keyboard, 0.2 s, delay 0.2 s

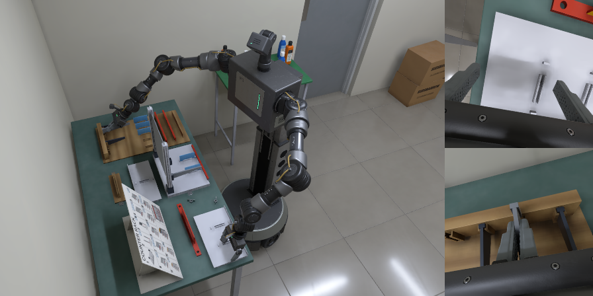R -648 1493 1599, -72 63 -29, -38 0 93, 5. L 70 1520 835, -29 96 -3, -37 -8 92, 110. Base. Camera 2428, 2 72 70, 100 -3 0

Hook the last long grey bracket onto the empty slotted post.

R> d35 r11 s11 k1 q1 j1 x5
